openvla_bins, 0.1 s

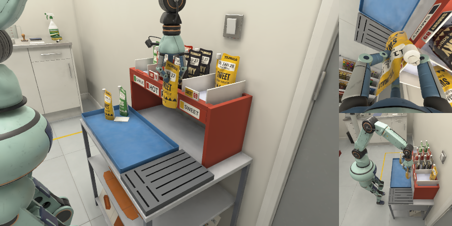R 7 -127 774, 0 89 45, 83 -25 50, 18, tips 0 -19 146, 14 8 146, -14 8 146. Base. Camera 571, 2 -90 -44

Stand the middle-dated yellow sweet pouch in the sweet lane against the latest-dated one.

137 114 120 129 128 126 5 128 128 128 128 128 128 128 128 128 128 128 128
